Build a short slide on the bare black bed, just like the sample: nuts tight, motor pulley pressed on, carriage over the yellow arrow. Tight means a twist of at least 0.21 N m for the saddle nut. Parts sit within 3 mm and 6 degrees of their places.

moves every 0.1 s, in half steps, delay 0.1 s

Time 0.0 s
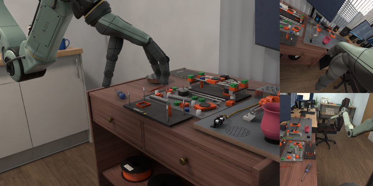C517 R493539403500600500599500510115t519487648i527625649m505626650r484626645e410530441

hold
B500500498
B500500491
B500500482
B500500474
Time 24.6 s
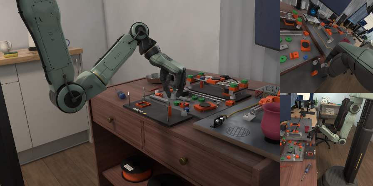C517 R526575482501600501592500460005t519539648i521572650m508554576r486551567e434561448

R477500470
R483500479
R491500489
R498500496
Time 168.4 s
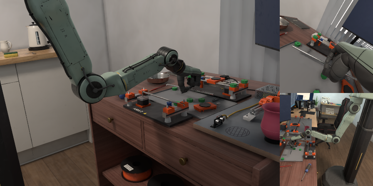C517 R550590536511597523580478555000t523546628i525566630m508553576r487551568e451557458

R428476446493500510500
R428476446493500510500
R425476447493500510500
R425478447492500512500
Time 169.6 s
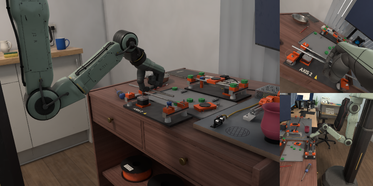C517 R504579502494599511582499557000t523547628i525566630m508553576r487551568e418561438

hold
R500500500
hold
hold
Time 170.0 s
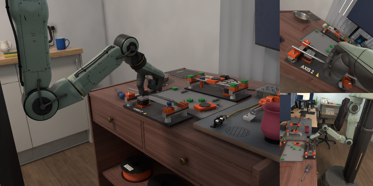C517 R504582502493599510582500558000t523547628i525566631m508553576r487551568e417561438

R500502500502502501500
R503504499503504502500
R501506498503502502500
R500508500
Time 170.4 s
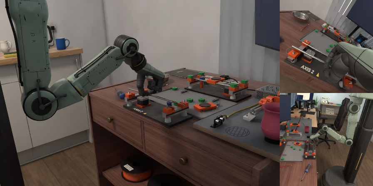C517 R504583502492599511583500556000t523547628i525566631m508553576r487551568e416561438

R500510500
R500510500
R500508500
R500508500
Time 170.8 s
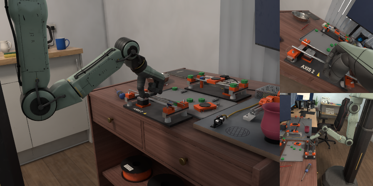C517 R504585502492599512583500556000t523547628i525566631m508553576r487551568e415561438

R500510500
R498510499
R498508499
R500508500
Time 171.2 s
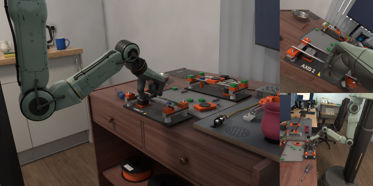C517 R504587502492599512583500556000t523547628i525566631m508553576r487551568e415561437

R500510500
R500510500t500505498i501494497r500501499
Rt500502499i500498499r500501500
Rt500499500i500501500r500499500
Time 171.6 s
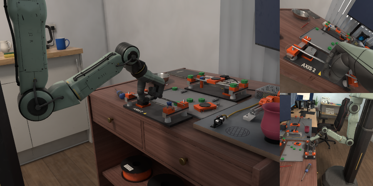C517 R504589502491599512583501556000t523547628i525566631m508553576r487551568e414560437

Rr500499501
R500500500t500499500i500501500
Rt500499500i500501500
Rt500496500i499503500
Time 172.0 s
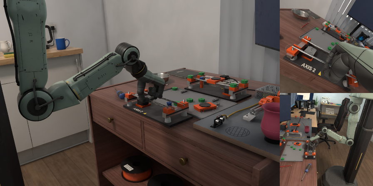C517 R504589502492599512583500556000t522545628i525567631m508553576r487551568e414560437

Rt500495500i499504500
Rt500496500i499504500m500500502r500500501
Rm500499507r500498506
Ri500501500m500498509r500498507
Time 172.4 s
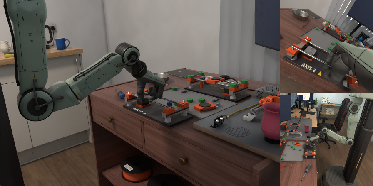C517 R504589502492599512583500556002t522541628i524571631m508553577r487551568e414560437

Rm500499509r500498508
Rm500500506r500500506
Rr500500504
Rm499501502
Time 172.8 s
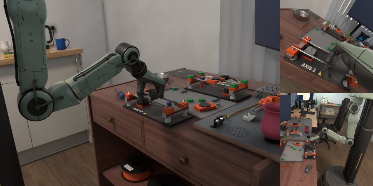C517 R504589502492599512583500556003t522540628i524572631m508552587r487548577e414560437

R500496500
R500482500
R500466500m500500501
R500460500
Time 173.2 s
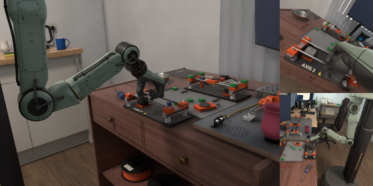C517 R504588502492599512583500556003t522540628i524572631m508553589r487548579e414560437

R500464500
R500480500
hold
hold
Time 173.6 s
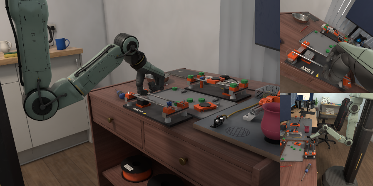C517 R504581502492599512583500556003t522540628i524572631m508552589r487548579e417561438

R500500500
Rt500496506i498506507
Rt500486515i496521517
Rt500466520i496540518
Rt499458514i497541510
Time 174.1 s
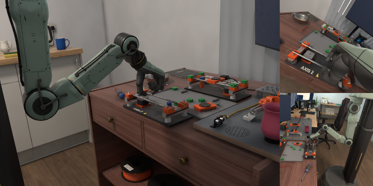C517 R504581502492599512583500556018t522532639i521586644m508552590r487548579e417561438

Rt500463505i500531500
Rt497478499
Rt498490498
hold
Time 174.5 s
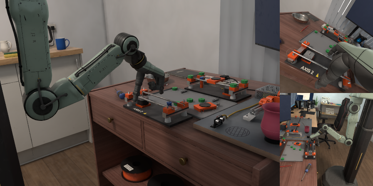C517 R504581502492599512583500556080t521489648i520624648m508552590r487548579e417561438

hold
hold
R515492510498490499500t500506501i500494502
R529484522498480496500t500509501i500488502
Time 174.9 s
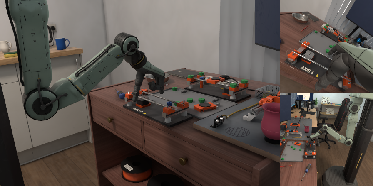C517 R504580502492599511582500557082t520487647i520625648m508552590r487548579e417561438

R540488530498472496500t500512501i500486502
R547496534496466495500t499511500i499487500
R551498535497464493500t499511500i499489500
R550500534497464493500t500511500i500489500
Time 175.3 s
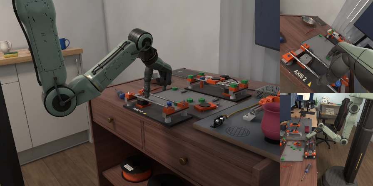C517 R513579509493600507567499574060t520501649i519608650m508552590r487548579e430561445

R550500534496464495500t500511500i500489500
R549498535498464496500t500511500i500489500
R549498535499464494500t500511500i500489500
R548500533497466493500t500510500i500489500
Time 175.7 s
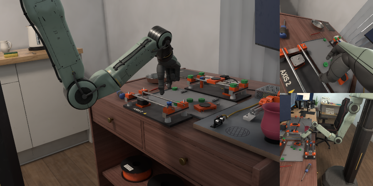C517 R525579516495600503543499590040t519514649i519595650m508552590r487548579e446559452

R545500530497468493500t500510500i500495500
R539500529499470494500t500503500
R530500523499478497500t500502499i500495499m500500499
R522498515499484497500t500499500i500498500m500500501
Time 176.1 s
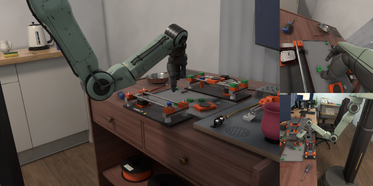C517 R534579523499600500521500598027t519524649i520588650m508552589r487548579e460554458

R510498507t500503500i500498500m500500501
Ri500498500m500500501
R500500500t501508499i501491499m500500497r500500498
Rt500501500i500499500m500501500r500500501
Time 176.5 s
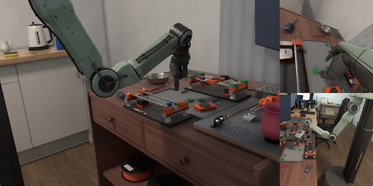C517 R536579524500600500516500599024t519526648i520585650m508552590r487548579e464553460

Rt500503500i500498500m500501500r500500501
R500502500t499498501i499504501m500500502
R500514500
R500528500
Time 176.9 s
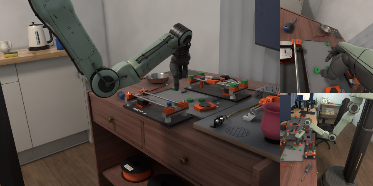C517 R536579524500600500516500599021t519528649i520584650m508552589r487548580e464553460

R500538500
R498540499
R500534500
R500526500
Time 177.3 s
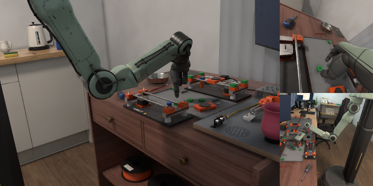C517 R536587524499600500516500599022t519527649i520585650m508552590r487548580e462554459

R500514500
hold
hold
R500518500
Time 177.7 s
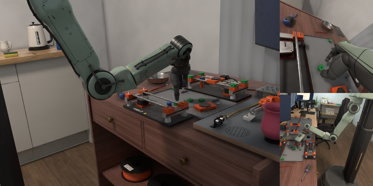C517 R536590524500600500516500599022t519527649i520585650m508552590r487548580e461554459

R500534500t500502500i500498500
R500536500
R500528500
R500516500
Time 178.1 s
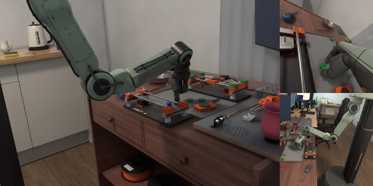C517 R536596524500600500516500599020t519528649i520584651m508552590r487548580e460554458

hold
R500500500
Rt500502500i500496500
Rt500506500i501493500
Ri501493500
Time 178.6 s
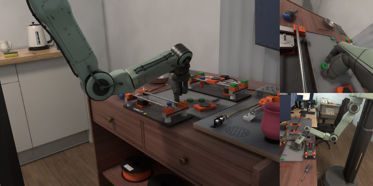C517 R536598524500600500516500599018t519530649i520582651m508552590r487548580e459555458

Rt500506500i501492500
Rt500502499i500496499
Rt501507498i501491497m500500498r500500498
Rt501512497i502487496m500499496r500500496
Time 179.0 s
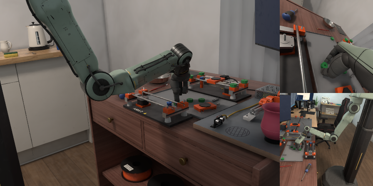C517 R536597524500600500516500599013t519532649i520577651m508552590r487548580e459555458

Rt501514496i502487496
Rt501515496m500500496r500500496
Rm500500496r500500497
Rt502513497m500500496r500500497
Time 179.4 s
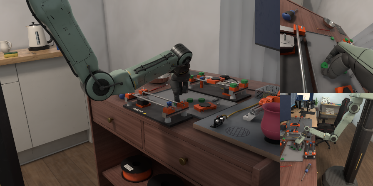C517 R536598524500600500516500599011t519534648i521576650m508552585r487548575e459555458

Ri502487496m500500496r500501497
hold
R500496500m500500496r500501497
R500478500
